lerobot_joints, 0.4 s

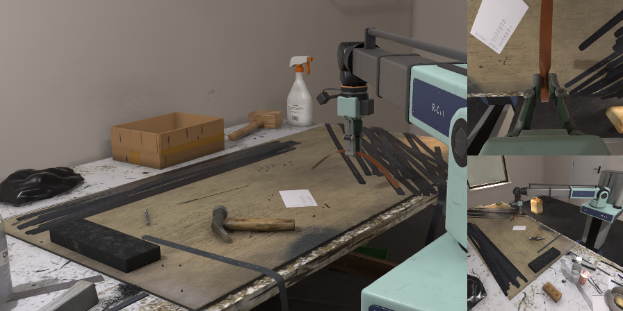R joints 45 91 175 199 0 -91 -45, 644 -586 117, 0 0 -100, 0 -100 0, 13. Torso joints 561. Camera -165 758 493, 65 -72 -24, -75 -66 -3
{"j1.pos": 44.6, "j2.pos": 91.4, "j3.pos": 174.9, "j4.pos": 199.2, "j5.pos": 0.0, "j6.pos": -91.2, "j7.pos": -44.6, "grip.pos": 14, "t1.pos": 561.0}

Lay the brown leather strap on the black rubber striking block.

{"j1.pos": 44.1, "j2.pos": 92.4, "j3.pos": 173.8, "j4.pos": 198.1, "j5.pos": 0.1, "j6.pos": -92.7, "j7.pos": -44.1, "grip.pos": 12, "t1.pos": 561.0}
